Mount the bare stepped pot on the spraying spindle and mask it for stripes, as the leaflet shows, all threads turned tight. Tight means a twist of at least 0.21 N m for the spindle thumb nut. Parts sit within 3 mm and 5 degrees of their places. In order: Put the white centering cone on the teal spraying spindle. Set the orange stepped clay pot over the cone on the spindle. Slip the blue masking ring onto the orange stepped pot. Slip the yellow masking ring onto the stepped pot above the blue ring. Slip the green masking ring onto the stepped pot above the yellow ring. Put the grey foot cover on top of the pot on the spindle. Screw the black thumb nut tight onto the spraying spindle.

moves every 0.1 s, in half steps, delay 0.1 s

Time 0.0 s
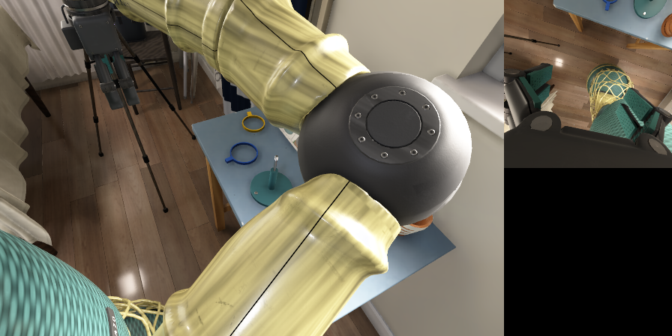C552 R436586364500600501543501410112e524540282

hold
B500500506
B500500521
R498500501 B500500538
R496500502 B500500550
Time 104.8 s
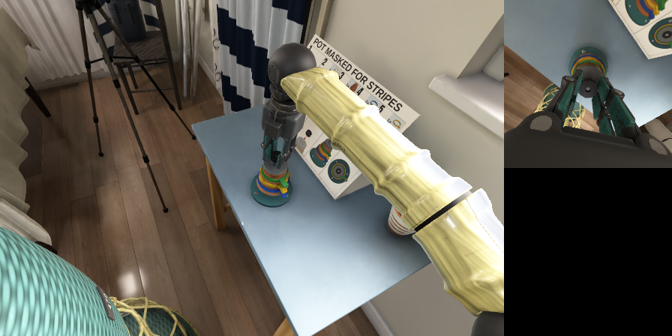C552 R520626359500600500581500441028e572578250

R502502499500530500500
R502502499500560500500e497490499
R502502499499582498500
R502502499499596498500e498486496
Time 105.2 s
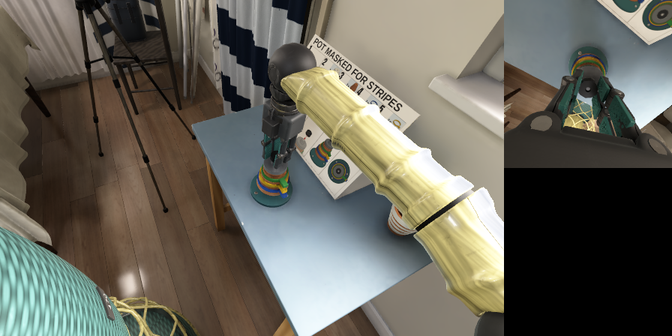C552 R520626359500600500553501415028e571575250

R502502499499604498500
R502502499497606499500
R501502497497604499500
R501502497497604499500e495476498
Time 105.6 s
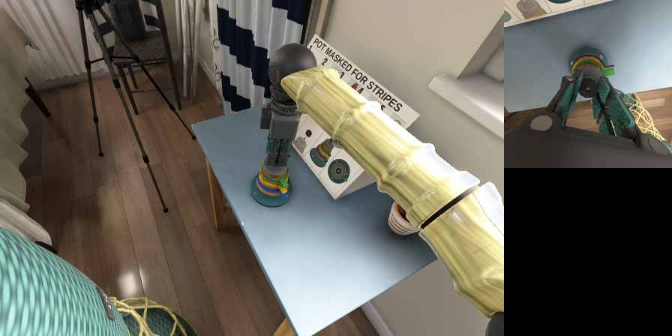C552 R520626359500600501478501403028e571571249

R501502497497606499500
R501502497497606499500
R501502497496606500500e492474502
R501502497496604500500
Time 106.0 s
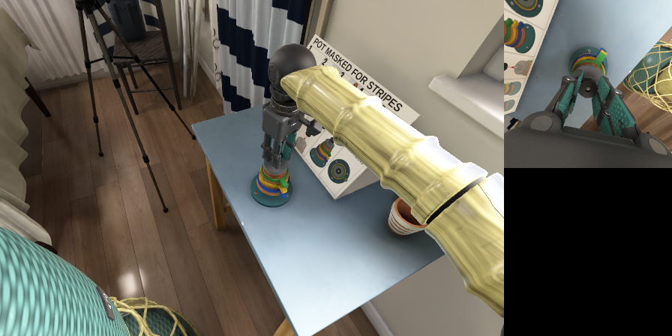C552 R520626359500600501415501448028e569565248

R501502497496604500500
R501502497497604499500e491472500
R501502497498606501500
R499502498498606501500
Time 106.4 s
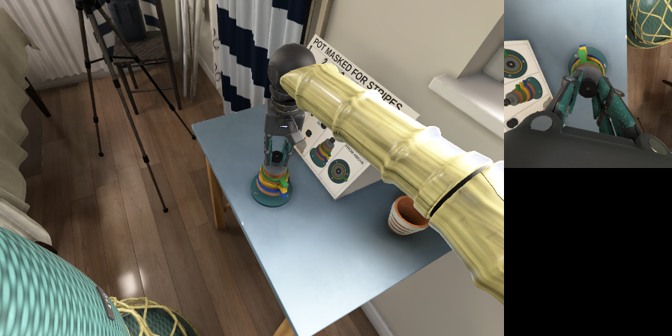C552 R520626359500600501403500524028e567559248

R499502498497604499500
R499502498497604499500e487468500
R499502498497604499500
R499502498497606499500
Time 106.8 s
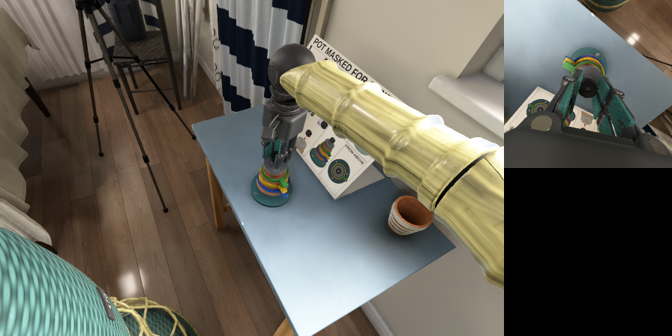C552 R520627359500600501448499585028e564551248

R499502498497606499500e484464503
R499502498497606499500
R499502498496604502500
R499502498496602502500
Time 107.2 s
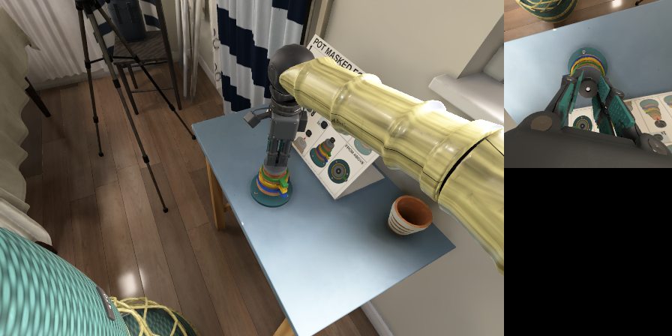C552 R520627359500600501525499597028e560543248

R499502498496590500500e478466506
R497502499496574500500
R497502499497560499500
R497502499498546501500
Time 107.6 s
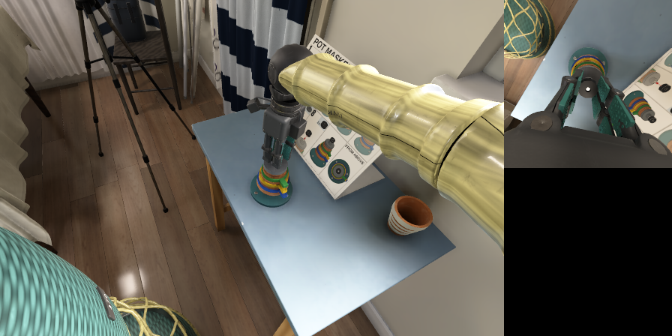C552 R520627359500600501570499571028e557537248

R499502498498528501500
hold
hold
R500500500500500500500
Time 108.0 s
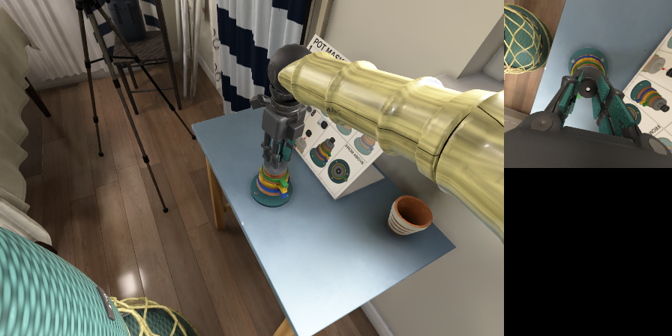C552 R520627359500600501580499560028e555534249

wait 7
R500500500500500500532
hold
hold
hold
hold
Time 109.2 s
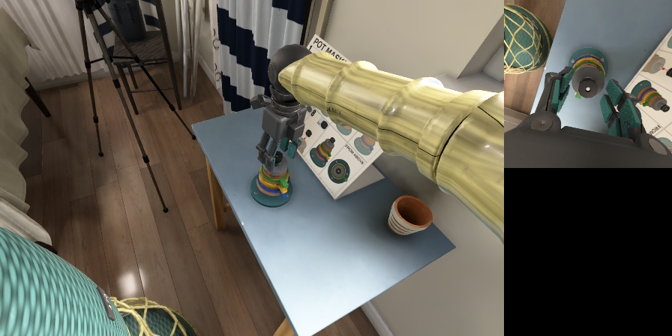C552 R520627359500600501580499560060e555534248

R498494501
R497488499498502501500
R499472498
R500456500
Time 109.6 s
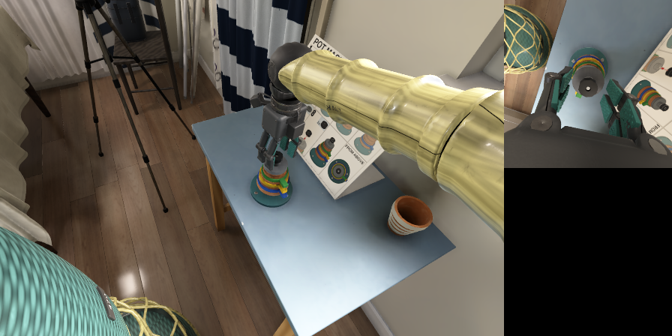C552 R520625359500600501581500559060e555534248

R500442500
R500434500
R498436501
R498448501
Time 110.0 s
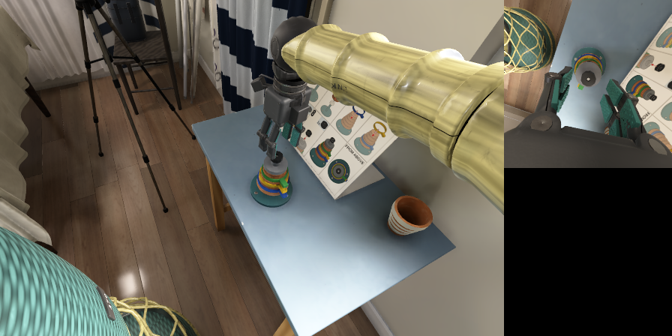C552 R520613359500600500581500559060e552529246

R500464500e497494493
R501478502
R501490502
R500496500
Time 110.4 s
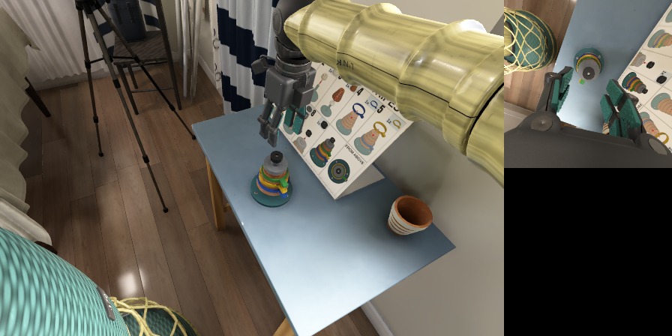C552 R520605359500600500581500559060e551527244

hold
hold
hold
R498500501
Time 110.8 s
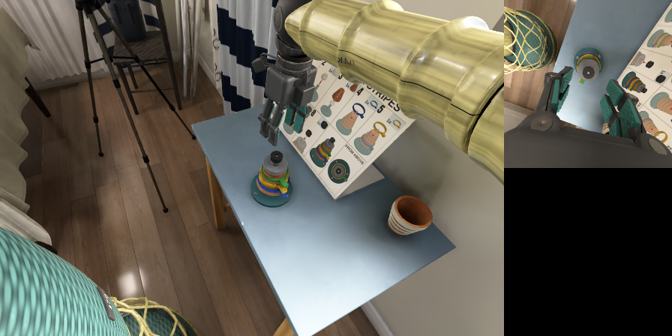C552 R520604359500600500581500559060e551526244

hold
hold
hold
hold
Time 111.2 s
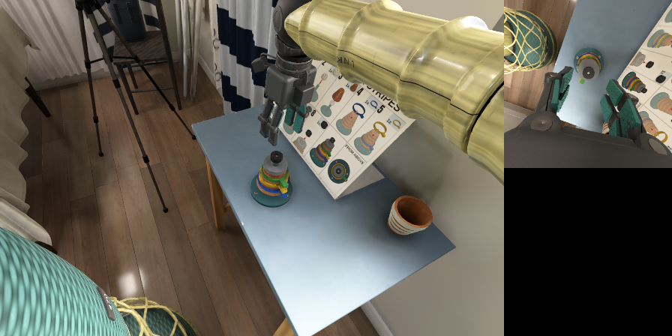C552 R520604359500600500581500559060e551526244

hold
hold
hold
hold
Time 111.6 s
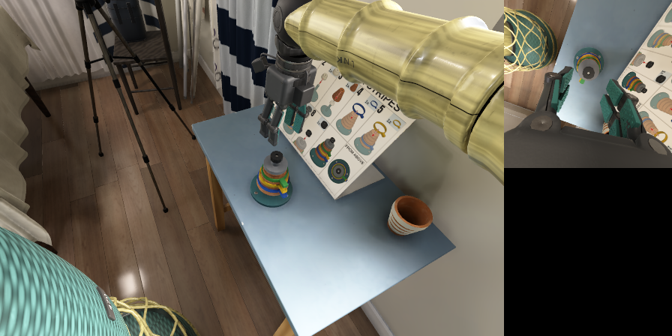C552 R520604359500600500581500559060e551526244

done
